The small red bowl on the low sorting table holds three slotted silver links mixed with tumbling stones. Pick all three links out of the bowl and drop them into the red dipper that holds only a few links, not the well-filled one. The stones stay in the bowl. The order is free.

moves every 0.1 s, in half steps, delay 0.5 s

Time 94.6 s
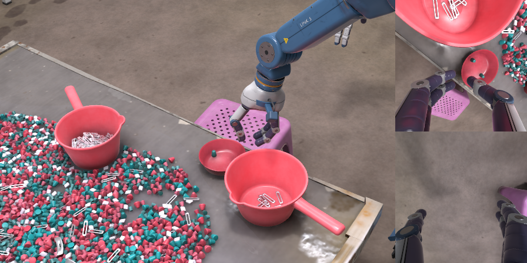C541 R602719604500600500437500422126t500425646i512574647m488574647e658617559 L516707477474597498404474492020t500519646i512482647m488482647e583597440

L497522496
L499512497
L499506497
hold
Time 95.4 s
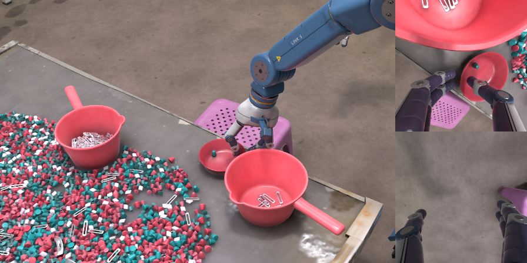C541 R602719604500600500437500422126t500425646i512574647m488574647e658617559 L512718476474596497404474491020t500519646i512482647m488482647e579604443

Lt500495500i500505500m500505500
Lt500495500i500505500m500505500
Lt500495500i500505500m500505500
Lt500495500i500505500m500505500
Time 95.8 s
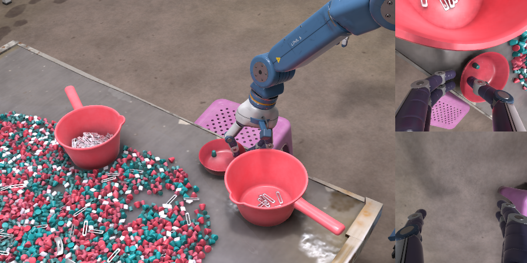C541 R602719604500600500437500422126t500425646i512574647m488574647e658617559 L512718476474596497404474491016t500517646i512484647m488484647e579605443

Lt500495500i500505500m500505500
Lt500495500i500505500m500505500
Lt500497499i500502499m500502499
Lt500494497i500504498m500504498
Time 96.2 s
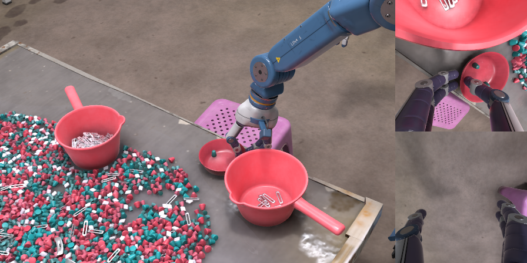C541 R602719604500600500437500422126t500425646i512574647m488574647e658617559 L512718476474596497404474491006t500512646i512489647m488489647e579605443

Lt500490494i500507496m500507496
Li500508496m500508496
Lt500490495m500509496
Li500508497m500508497
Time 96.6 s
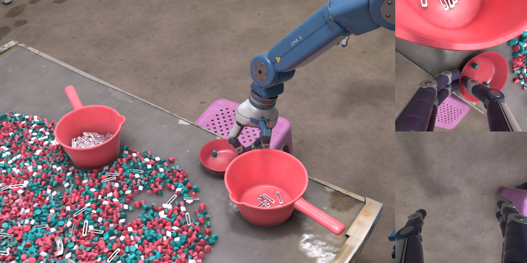C541 R602719604500600500437500422126t500425646i512574647m488574647e658617559 L512718476474596497404474491000t500508646i512493647m488493647e579604443

hold
hold
L501498498
L496498498
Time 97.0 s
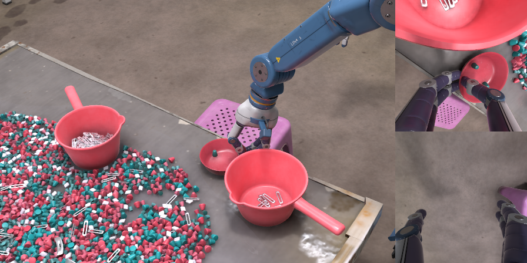C541 R602719604500600500437500422126t500425646i512574647m488574647e658617559 L512718476474596497404474491000t500507645i512494646m488493646e578605443

L488498501
L480496504
L474498508
L468498511
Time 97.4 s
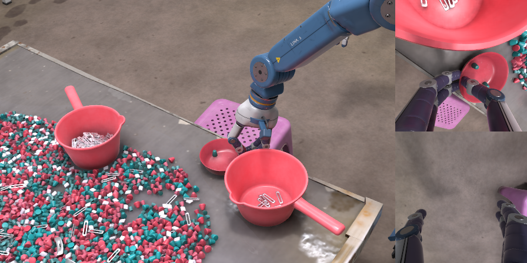C541 R602719604500600500437500422126t500425646i512574647m488574647e658617559 L512718476474596497404474491000t500507645i512494646m488493646e578605443

L468498511
L466496510
L467498509
L471498508
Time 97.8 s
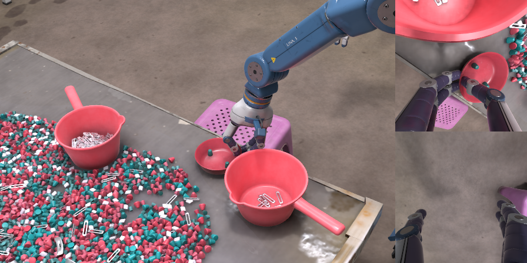C541 R602719604500600500437500422126t500425646i512574647m488574647e658617559 L508718478474597497404474491000t500507645i512494646m488493646e577608445

L480496506
L488496503t500491496i500507497
Lt500496499i500503499m500504499
L501498498t500501500i500499500m500499500
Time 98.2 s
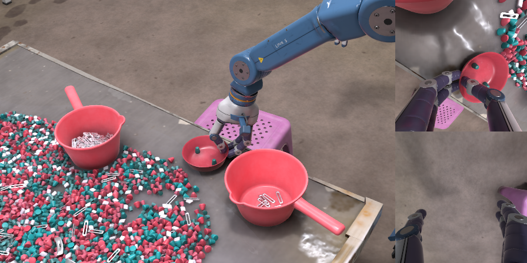C541 R602719604500600500437500422126t500425646i512574647m488574647e658617559 L500718481474597497404474491000t500507645i512494646m488493646e575614448

Lt500502500i500498500m500498500
Lt500504500i500496500m500496500
Lt500510500i500489500m500489500
Lt500510500i500490500m500490500
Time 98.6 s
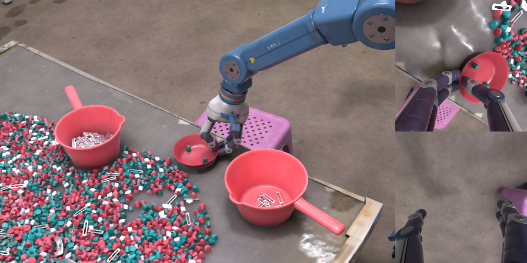C541 R602719604500600500437500422126t500425646i512574647m488574647e658617559 L497718482474597497404474491000t500507645i512494646m488493646e575617450

Lt500507500i500493500m500493500
hold
hold
hold
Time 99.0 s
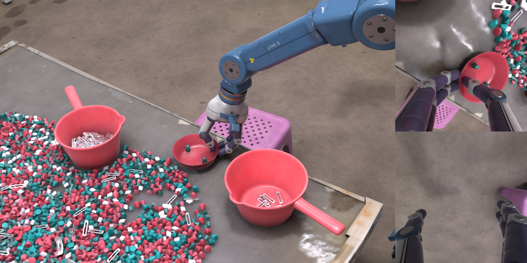C541 R602719604500600500437500422126t500425646i512574647m488574647e658617559 L496718482474596497404474491006t500512645i512489646m488489647e575617450

hold
hold
hold
hold
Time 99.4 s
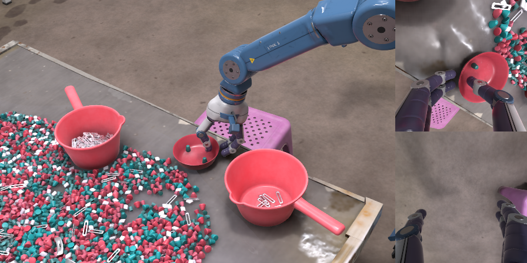C541 R602719604500600500437500422126t500425646i512574647m488574647e658617559 L496718482474596497404474491020t500519645i512482646m488482647e575617450

L506484496
L510468498t500505500i500495500m500495500
L516448499
L522434500t500505500i500495500m500495500
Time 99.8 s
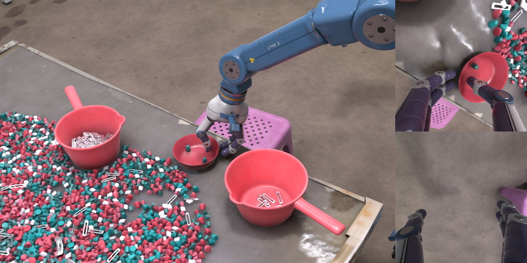C541 R602719604500600500437500422126t500425646i512574647m488574647e658617559 L496718482474596497404474491020t500519645i512482646m488482647e575617450

L528416502t500515500i500485500m500485500
L532406507t500526500i500474500m500474500
L537406511t500533500i500465500m500465500
L538416514t500537500i500462500m500462500
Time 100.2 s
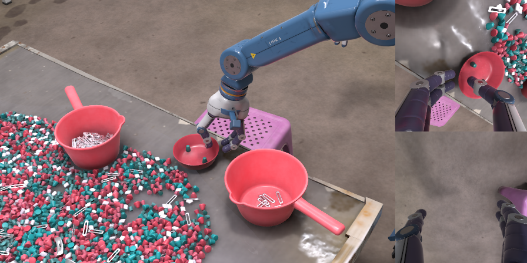C541 R602720604500600500437500422126t500425646i512574647m488574647e658617559 L498711482474596498404474491028t500523645i512478646m488478647e576613449

L532434516i500471499m500471499
L526454515t500516500
L514478507t500507499
L506490501t500504499
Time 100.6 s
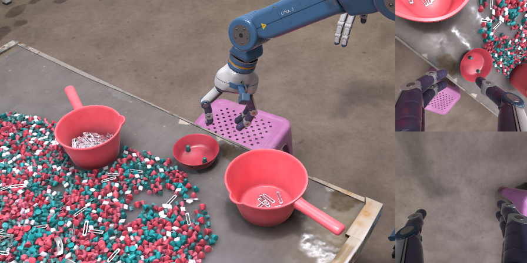C541 R602719604500600500437500422126t500425646i512574647m488574647e658617559 L504694484473596498404473491074t500546646i512455647m488455648e583599446

Lt500502499
hold
hold
hold
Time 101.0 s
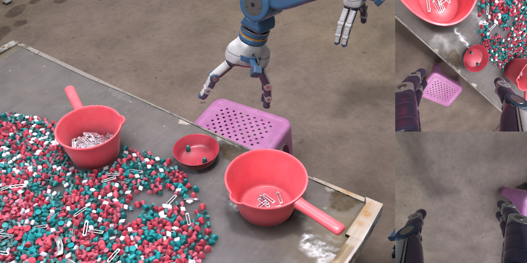C541 R602719604500600500437500422126t500425646i512574647m488574647e658617559 L509684487473596497404473491126t500574646i512426646m488426647e588593446

Lt500499500
hold
hold
hold
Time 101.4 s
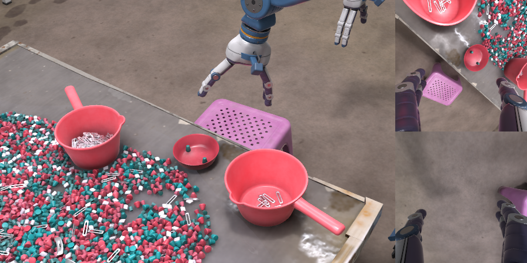C541 R602719604500600500437500422126t500425646i512574647m488574647e658617559 L509684487474596497404474491126t500576645i512426646m488426647e588593446

hold
hold
hold
hold
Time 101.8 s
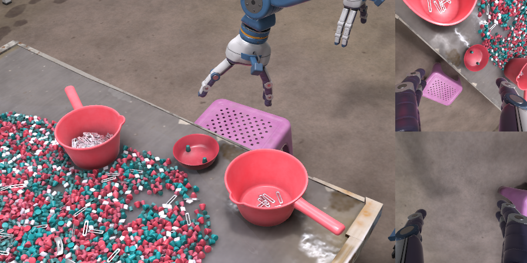C541 R602719604500600500437500422126t500425646i512574647m488574647e658617559 L509684487474596497404474491126t500575645i512426646m488426647e588593446

hold
hold
hold
hold
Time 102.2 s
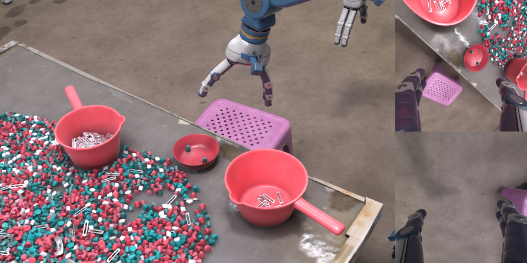C541 R602719604500600500437500422126t500425646i512574647m488574647e658617559 L509684487474596497404474491126t500575645i512426646m488426647e588593446

hold
hold
hold
hold
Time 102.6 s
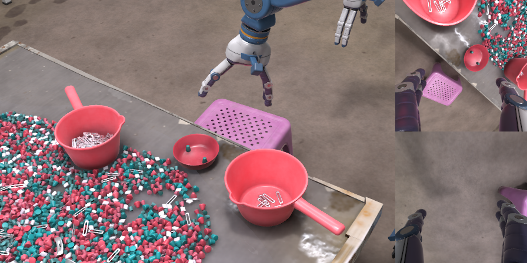C541 R602719604500600500437500422126t500425646i512574647m488574647e658617559 L509684487474596497404474491126t500575645i512426646m488426647e588593446

hold
hold
hold
hold
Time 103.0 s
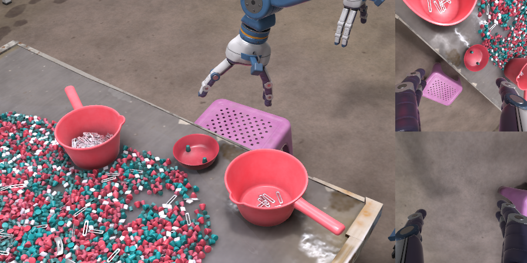C541 R602719604500600500437500422126t500425646i512574647m488574647e658617559 L509684487474596497404474491126t500575645i512426646m488426647e588593446

hold
hold
hold
hold
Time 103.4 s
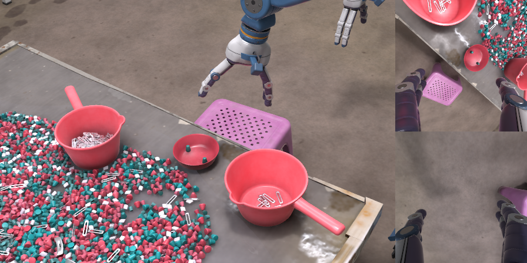C541 R602719604500600500437500422126t500425646i512574647m488574647e658617559 L509684487474596497404474491126t500575645i512426646m488426647e588593446

done
